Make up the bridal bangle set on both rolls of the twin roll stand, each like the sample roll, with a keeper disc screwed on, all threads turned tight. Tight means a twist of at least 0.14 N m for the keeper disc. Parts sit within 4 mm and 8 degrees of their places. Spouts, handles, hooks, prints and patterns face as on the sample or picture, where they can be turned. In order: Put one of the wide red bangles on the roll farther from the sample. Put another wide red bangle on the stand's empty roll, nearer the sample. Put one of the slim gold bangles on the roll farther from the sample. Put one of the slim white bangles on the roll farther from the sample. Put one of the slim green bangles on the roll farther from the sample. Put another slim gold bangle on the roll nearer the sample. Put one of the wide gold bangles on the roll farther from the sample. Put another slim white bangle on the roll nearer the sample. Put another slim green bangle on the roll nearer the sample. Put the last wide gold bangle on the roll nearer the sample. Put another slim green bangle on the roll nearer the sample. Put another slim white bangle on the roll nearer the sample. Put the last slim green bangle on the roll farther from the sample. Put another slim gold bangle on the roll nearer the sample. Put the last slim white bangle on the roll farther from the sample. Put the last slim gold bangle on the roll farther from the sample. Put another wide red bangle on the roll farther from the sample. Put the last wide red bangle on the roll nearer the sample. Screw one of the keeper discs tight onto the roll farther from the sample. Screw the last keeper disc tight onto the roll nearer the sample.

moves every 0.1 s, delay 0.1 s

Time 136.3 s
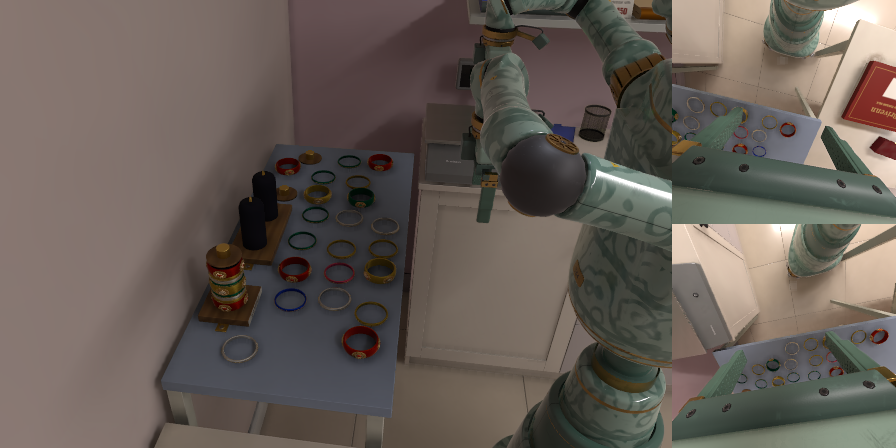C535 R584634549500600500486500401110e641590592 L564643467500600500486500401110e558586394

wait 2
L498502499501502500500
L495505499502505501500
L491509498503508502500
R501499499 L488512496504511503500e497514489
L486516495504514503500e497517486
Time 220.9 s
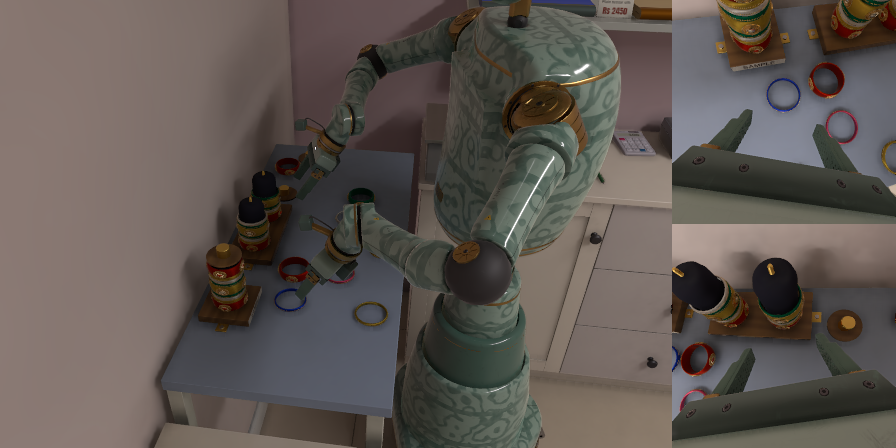C535 R480699566446584494488499599085e528644639 L490704484459586530559500581085e550636410

R536513500503491482500 L536509498500516500500
R541517501504490483500 L538510498500516500500
R544519501504489485500 L539511498500516499500
R540519501504491489500 L535509498500514499500
R533519501503493492500 L529508499500511500500
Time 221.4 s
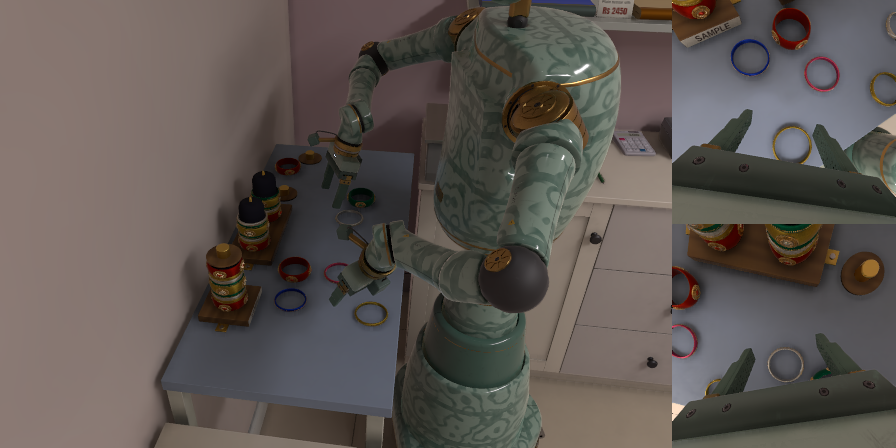C535 R501707566474596492470500595085e529643641 L510709482470587540580500559085e560633404

R522515500502495495500 L521506499500507500500
R514510500501497497500 L514504499500504499500
R507505500 L508502499
hold
hold
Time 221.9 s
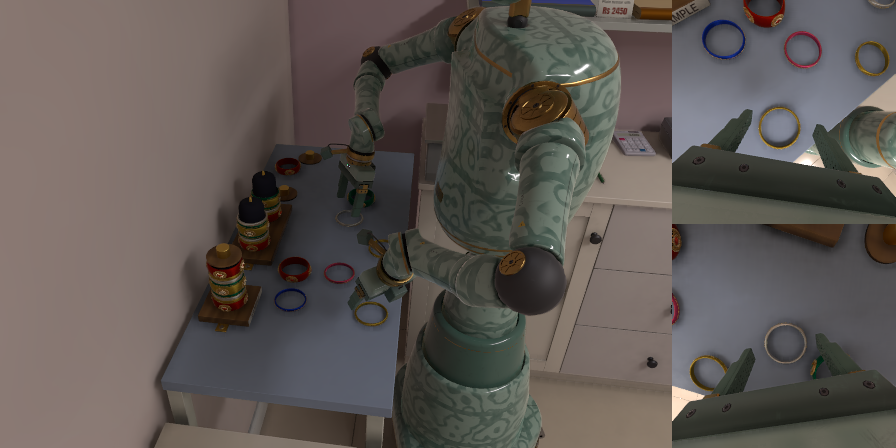C535 R510713566480598493464500593085e531646641 L518711482474587543586500552085e565632401

hold
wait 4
R500500501 L500504500
L499509500
L499514500
R500499500 L500516500
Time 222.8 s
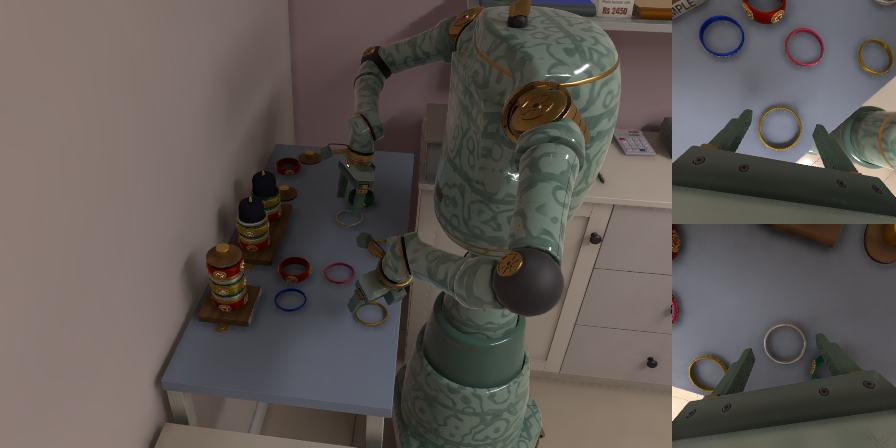C535 R509713567480598493464500593085e531646641 L518714482474587543586500552085e565633402

L501514499
L501511500
L501508500
R500500500 L500506500
hold
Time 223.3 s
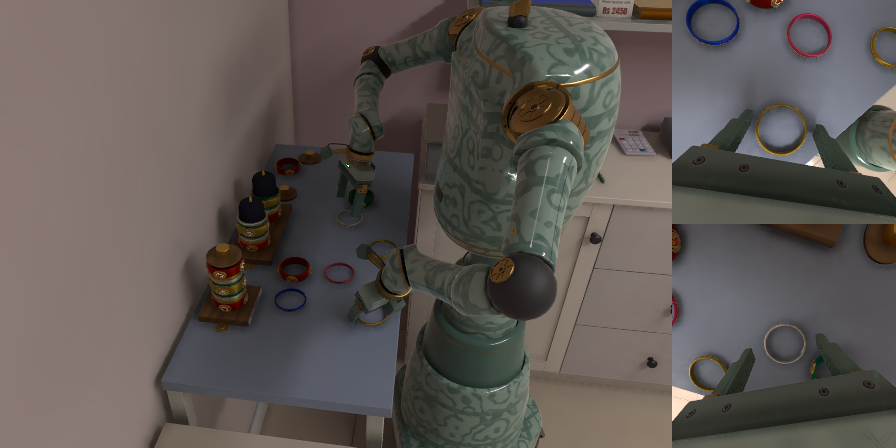C535 R509713567480598493464500593085e531646641 L518720482474587543586500552085e564637403

L500501500
hold
L501500500500500500479
hold
hold
hold
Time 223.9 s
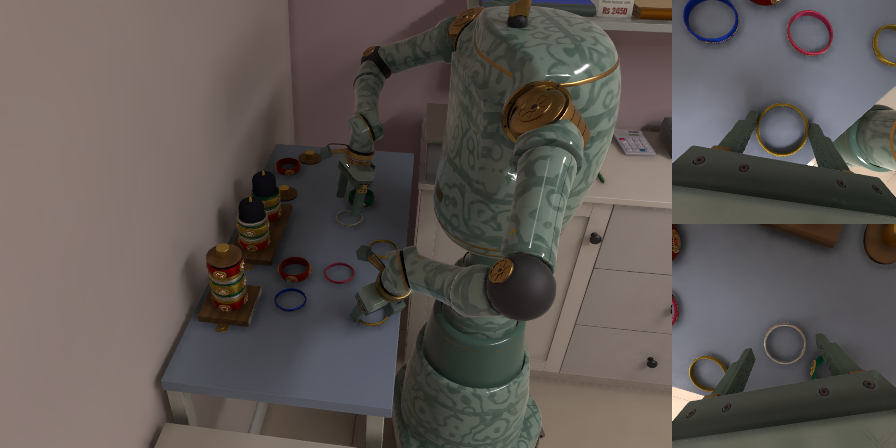C535 R509713567480598493464500593085e531646641 L518721482475587543586500552071e564637404

L499496501
L498488502
L494480506500499501490
L489473512
L482469519500498500500
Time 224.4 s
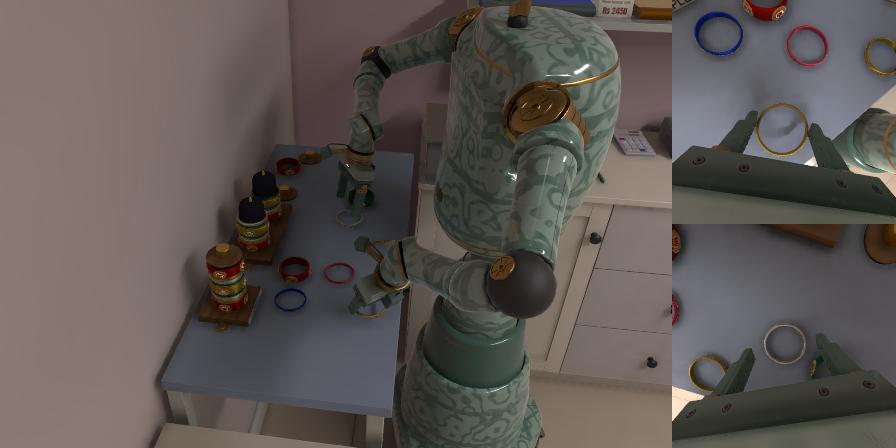C535 R509713567480598493464500593085e531646641 L516715483473587542585501552071e563636403

L476467526500497500500
L472467531501496500500
L469469533501496500500
L467470534500496500500e459495524
L467472535500495500500
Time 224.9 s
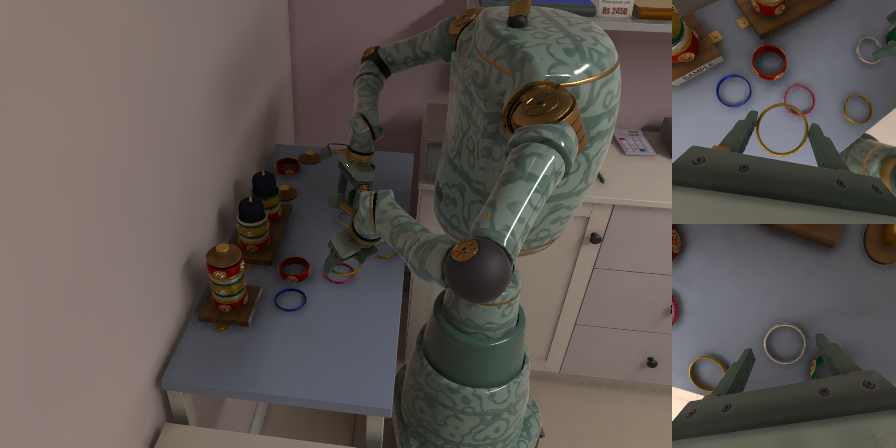C535 R509713567480598493464500593085e531646641 L502698499471586541582500557071e549635410

L467473536500495501500
L467475536500495501500
L465476535500495501500
L464477535500495500500
L462480534500495500500
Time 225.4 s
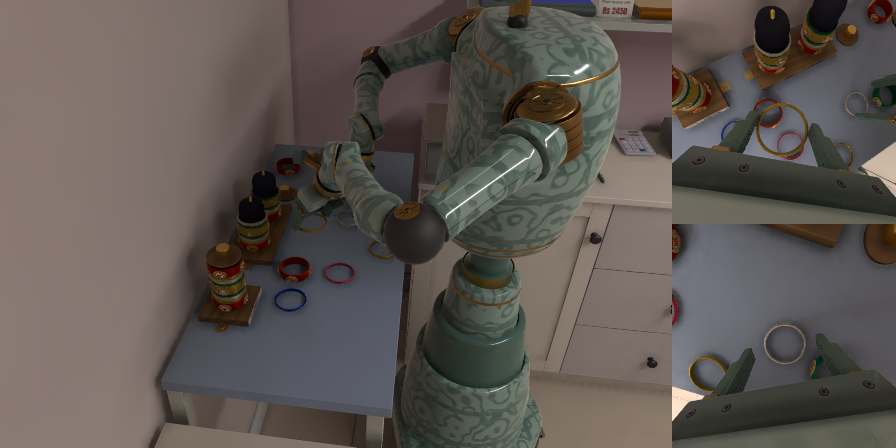C535 R509713567480598493464500593085e531646641 L484685518468587538576500565071e529631427

L460483533500496501500
L458487531500496501500
L455491529501496501500
L457497523501496501500
L464503515
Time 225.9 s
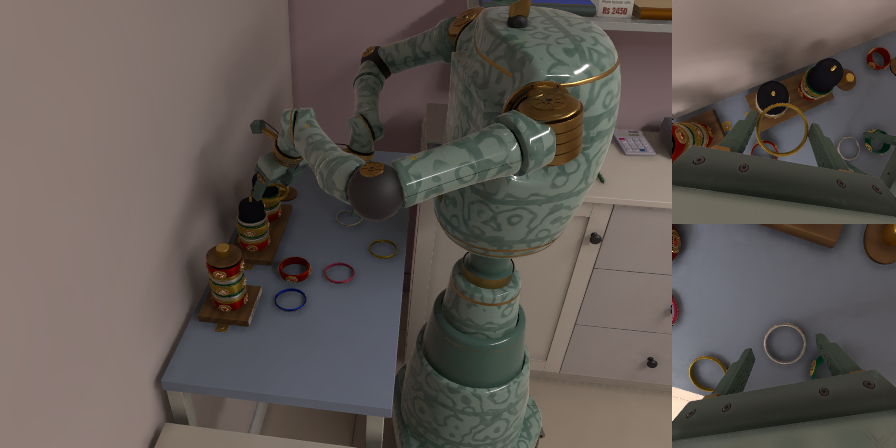C535 R509713567480598493464500593085e531646641 L462678536465587536571500570071e516627450

L473506508500498501500
L482506503
L489505501
hold
hold
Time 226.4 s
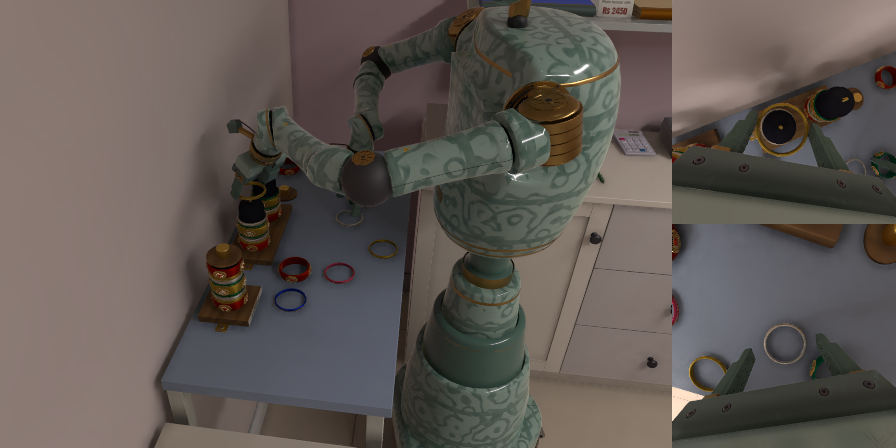C535 R509713567480598493464500593085e531646641 L451680540464587535569500572071e514628462

hold
hold
R501504500 L500505500
R502509499 L500510500
R502514499 L500516500
R502516500 L500521500
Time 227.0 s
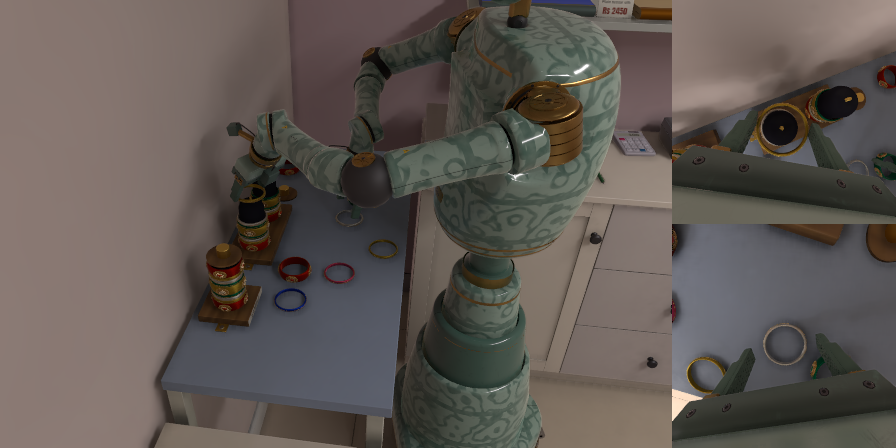C535 R510715567480598493464500593085e531647641 L451682540464587535570500572071e514629462

R501514500 L500523500
R501511500 L501522500
R501508500 L501517500
R500506500 L501512500
L500506500
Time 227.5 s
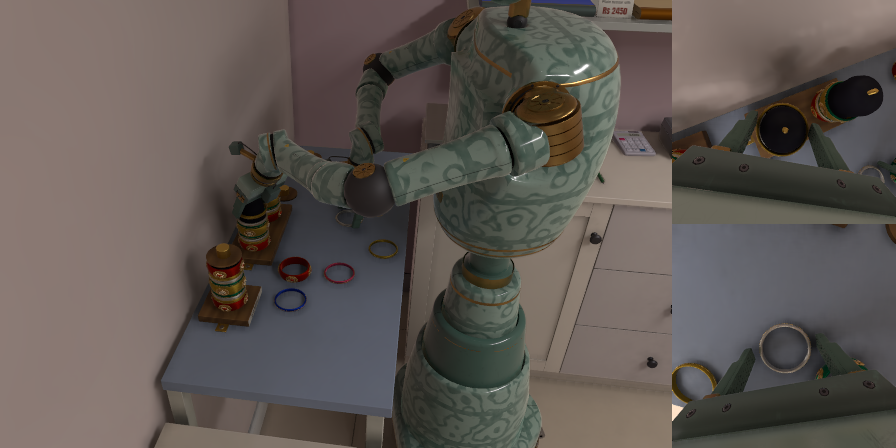C535 R510722566481598493464500593085e533650640 L451693540464586535569500572071e515636464

R501501500 L500503500
hold
hold
R500500500500500500479 L501500500500500500514
hold
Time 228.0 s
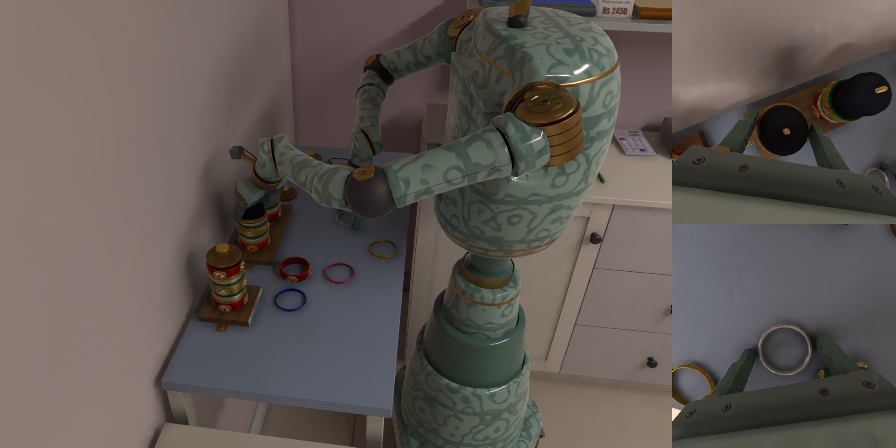C535 R510723566480598493464500593085e533650639 L450695540464586535569500572071e516637465

hold
hold
R500499500 L501499499
R500493500 L506497495
R498486500500500500490 L512496491
R495479499500499500500 L520495488
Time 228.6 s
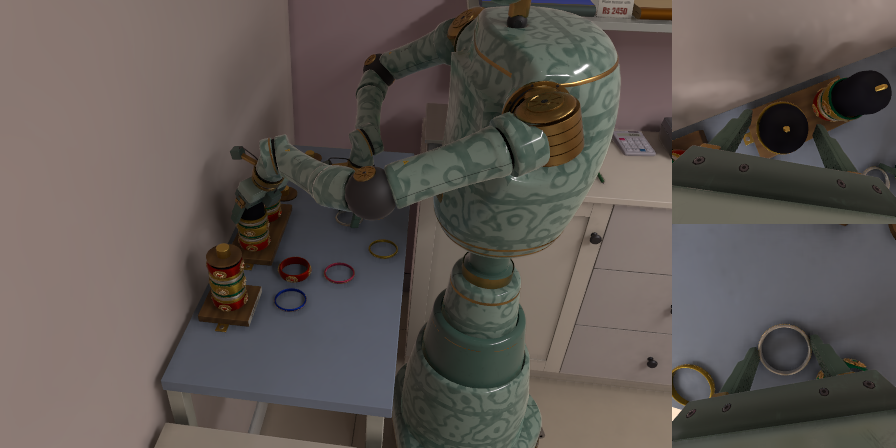C535 R510722567480598493464500593071e533650640 L451695539464586535569500572085e516637463

R491473499500498500500 L528495486501501501500
R485468499500497500500 L537497486503503503500
R480465499500496500500 L544500489505506505500
R475464499500496500500 L547503494507508506500
R472464499500495499500 L548506498508508507500
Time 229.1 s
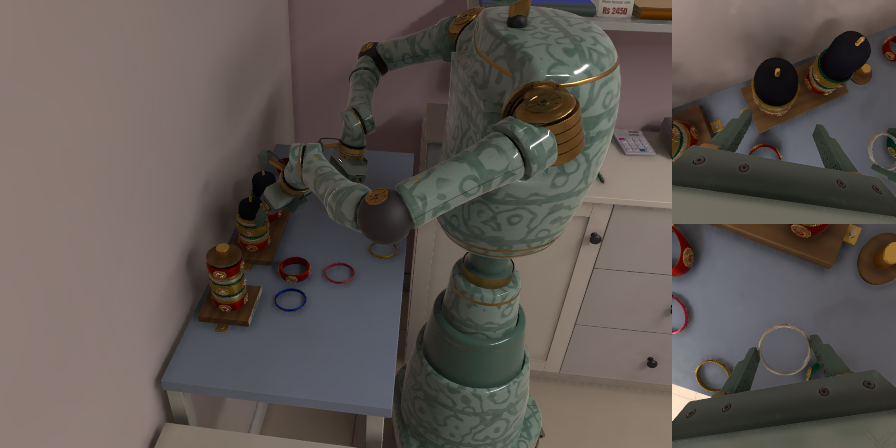C535 R503707566481598491460500592071e529642641 L468693532461583540573501569085e521638445

R470465498500495499500 L548508502508509506500
R468467499500495500500 L549509505508510506500
R467470499500494501500 L548511507507510505500
R464471499500494501500 L549512509506510503500
R462475499500495500500 L549513509504510502500
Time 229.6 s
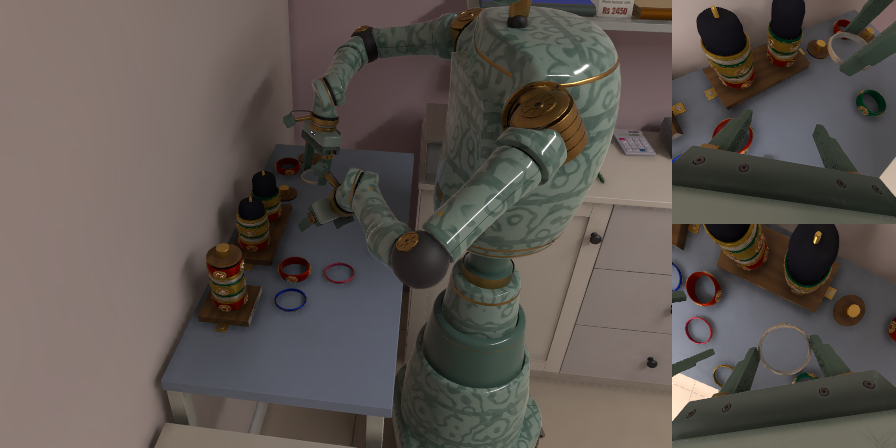C535 R487689566482598490451500587071e523631639 L493698532461572558583501556085e534648431

R460479499500495500500 L548514509503510501500
R460486499500495501500 L548515508501509500500
R461493499500496501500 L546515507501508500500
R467499499500497501500 L540515506500507500500
R473504499500498501500 L530513504500505500500
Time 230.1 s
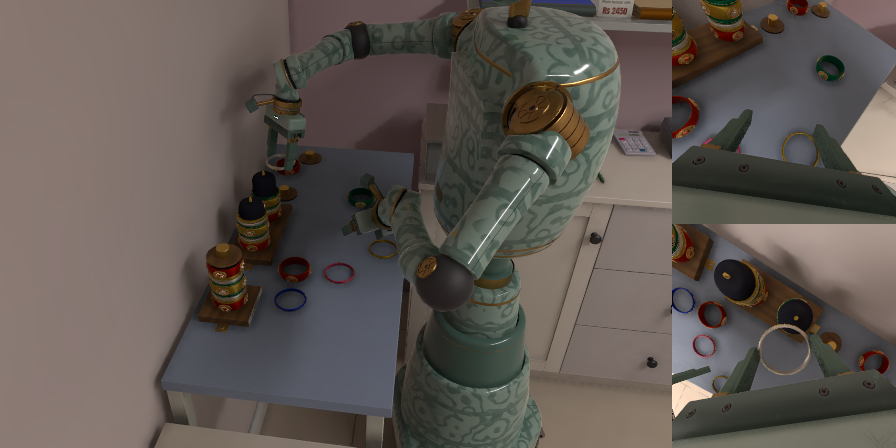C535 R465680566484598488443500582071e516627631 L519706536470568567591500541085e544657428

R481506499 L520511502500503500500
R488505500 L513508501
R495503501 L507504501500501500500
R499501500500499500500
L500500500
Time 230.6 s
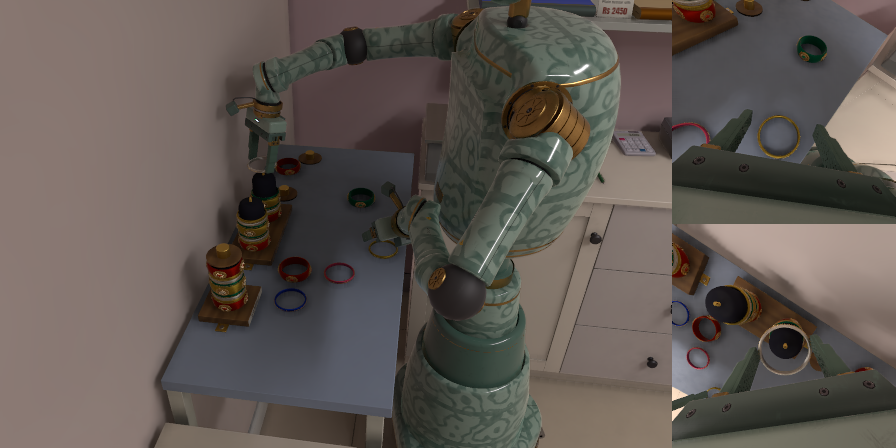C535 R456682566483598488442500581071e514628626 L529711537473568568593500536085e549661428

R501500500500500500500
hold
R501501500
R501503500 L500503499
R500507500 L501507499
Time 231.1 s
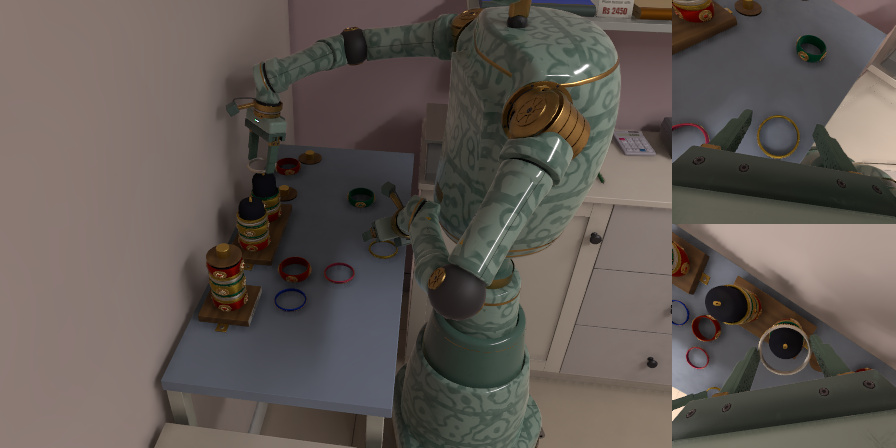C535 R456682566483598488441500581071e514628626 L529711537473568568593500536085e548661428

R500511500 L501511499
R500515500 L501512500
R501521500 L501512500
R501524500 L501511500
R500522500 L500509500
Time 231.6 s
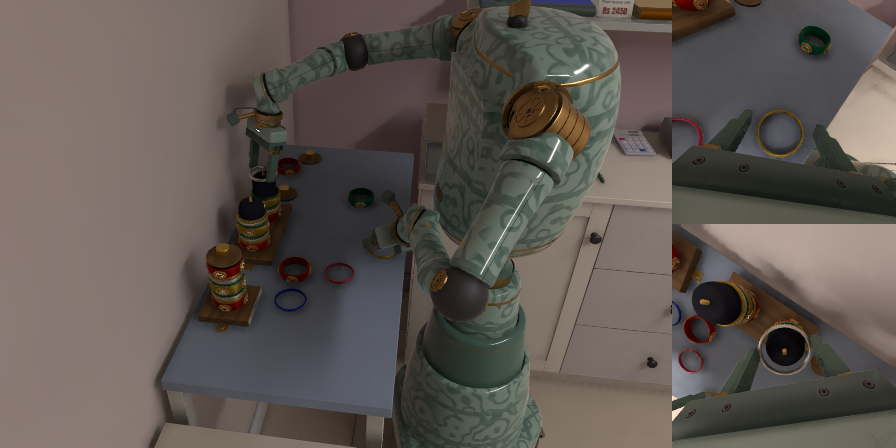C535 R456689565484598488441500581071e515632625 L529716537473568568593500536085e550663429

R500518500 L500507500
R501513501 L500505500
R501509500 L501504500
R500505500 L501502500
hold
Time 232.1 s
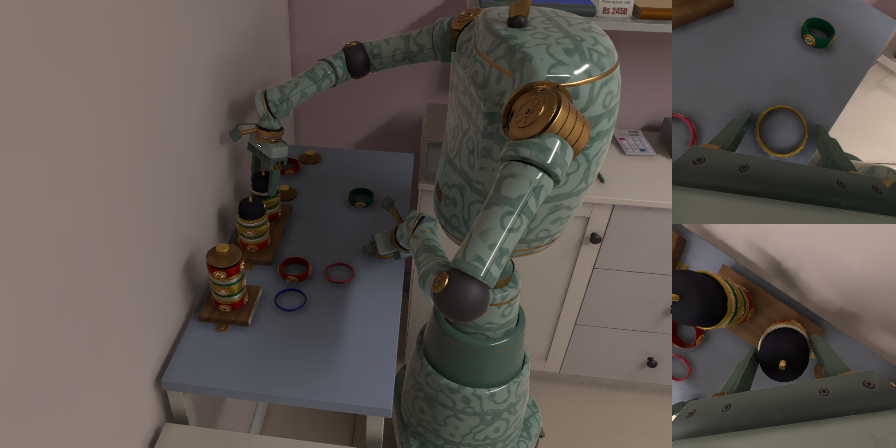C535 R456698566483598488441500581071e516637624 L529720537473568568593500536085e551664429

hold
R501500500500500500514 L500500500499500500479
hold
hold
hold
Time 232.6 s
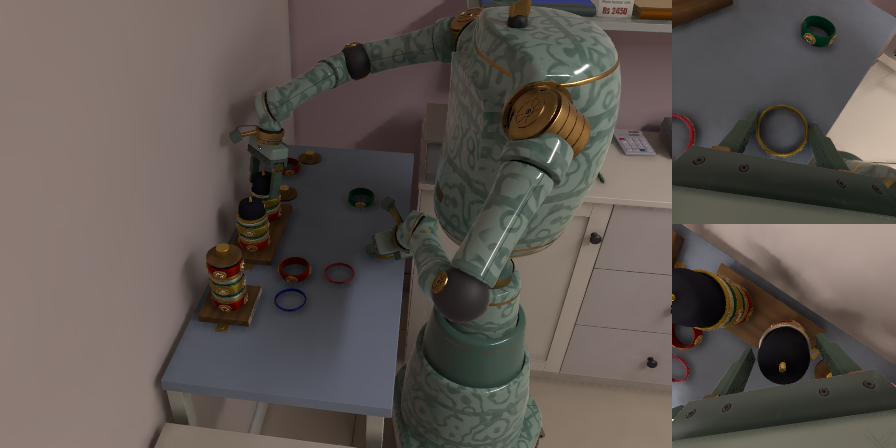C535 R456699566483598488441500581085e516637624 L529720537474568568593500536071e551664430

R501499501 L500499500
R504498504 L499493500
R509496507 L497485502500500500490e497497498
R513496513 L492477505500499500500
R515496518 L485471508500498500500
R515497524 L477468512500496500500
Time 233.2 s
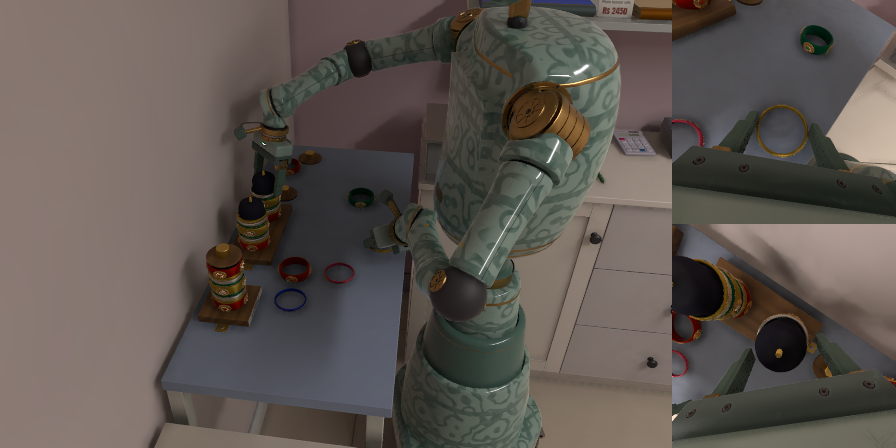C535 R459698568483598488441500581085e518637628 L528715538473568568593500537071e549663430

R514498529500501500500 L470466515500495500500
R513500534499502501500 L466467518500495500500
R511502537499503502500 L464469519500494500500
R507504538498505503500 L463471519500494500500
R503505538497507504500 L462472518500494501500
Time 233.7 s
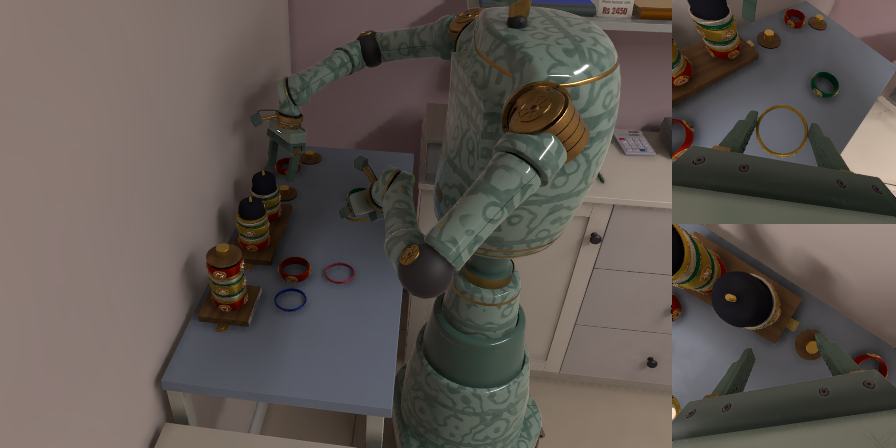C535 R467698585481597487443500582085e528636643 L512698546468569565590500544071e535656438

R500506538496509505500 L461473519501493501500
R498508538497511506504 L460475519501493500500
R497509538497511507500 L459477519500494500500e482486526
R496510538497511508500 L458478518500494500500e484487527
R496510538497511508500 L458482517500494501500
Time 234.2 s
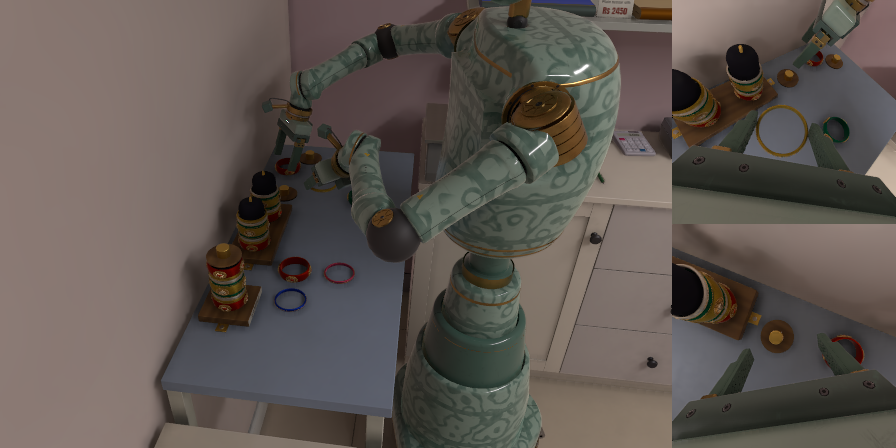C535 R467702605469594486458500591089e541635655 L491684557461568561584499555071e524648451

R497511537497510507500 L455485517500494501500
R497511535498509506500 L453490516500494501500
R498511531499508506500 L454496514500494501500
R499510525499507505500 L461502510500496501500
R499509520499505504500 L469505506500497501500
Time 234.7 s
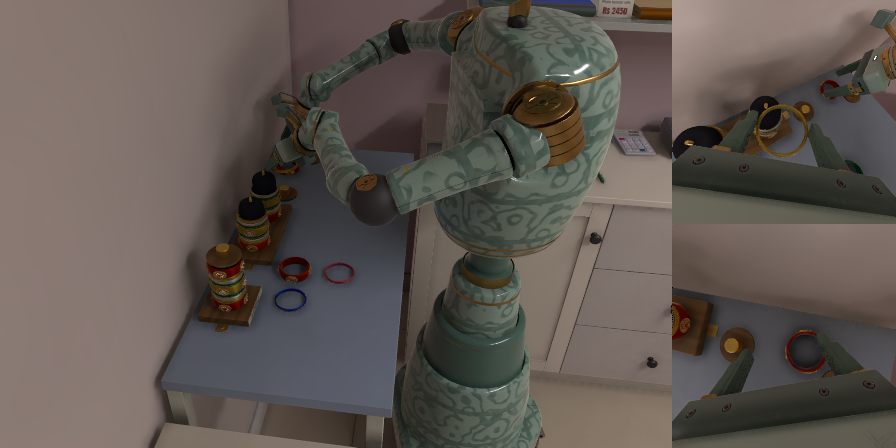C535 R465708624455589489475500597089e551634661 L467677567454569556577500563071e517641467

R500507514500503502500 L479506503
R501506509500502501500 L487506501500499500500
R501503505500501501500 L494504500
hold
hold
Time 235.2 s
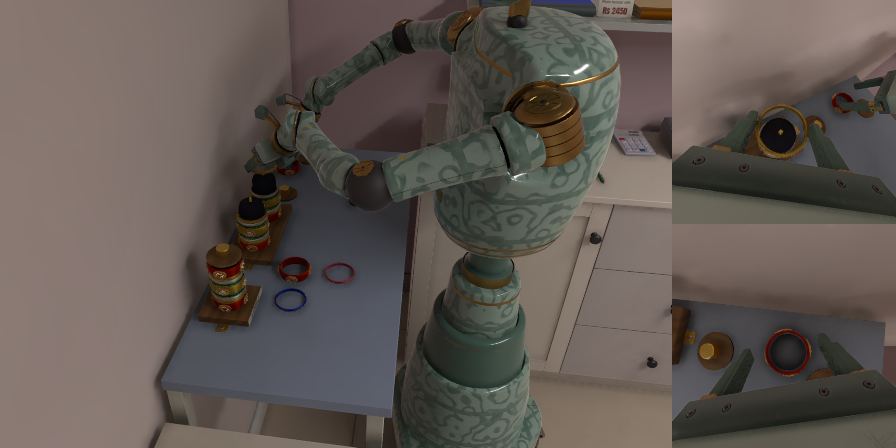C535 R465712631451587490481500598089e553634662 L456680569452569555575500566071e516639475

hold
L500500499
hold
R501503499 L500502500
R501508499 L501506500
R501511499 L501512500
R501512499 L501518499
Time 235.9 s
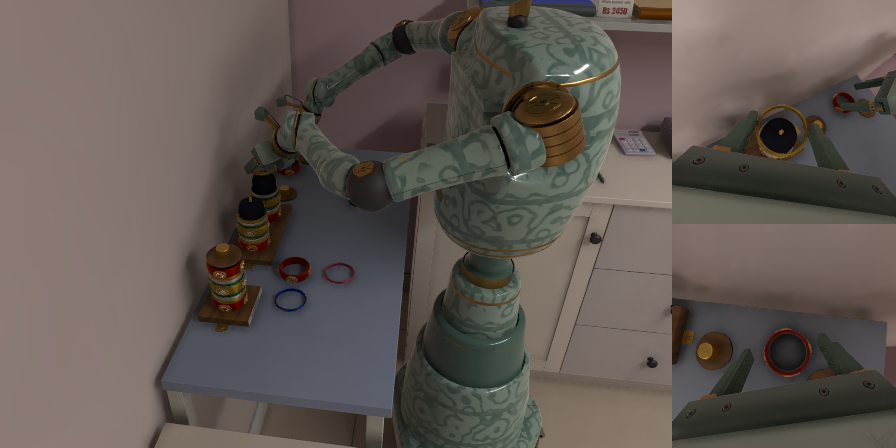C535 R466713631451587490481500598089e553635662 L456681569452568555576500566071e517640475

R501511500 L501522499
R501510500 L501523500
R500508500 L500520500
R500507500 L501514500
R500504500 L501509500
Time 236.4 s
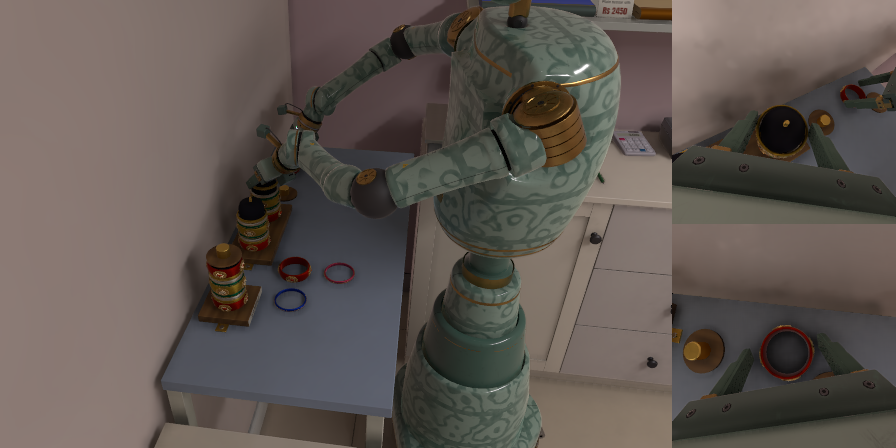C535 R466719631451587490481500598089e552638661 L456692569452568555575500566071e519645477

R501502500 L500505500
hold
hold
R500500499500500500479 L501499499500500500514
hold
